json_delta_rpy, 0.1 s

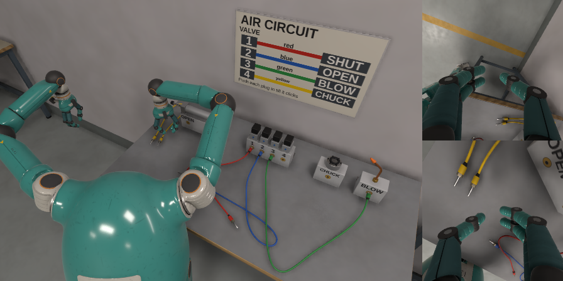R 502 -70 112, -3 -5 -100, 38 -93 3, 25, tips 0 -22 145, 12 20 146, -12 21 146. L 540 360 144, 1 0 -100, 97 -23 0, 25, tips 0 21 146, 12 -20 147, -12 -20 147. Base. Camera -426 -318 1015, 69 4 -72, 1 -100 -4

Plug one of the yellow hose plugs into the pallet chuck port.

{"right": {"position": {"x": 8.9, "y": 15.7, "z": -3.1}, "rotation": {"roll": -0.3, "pitch": 0.1, "yaw": -8.0}}}
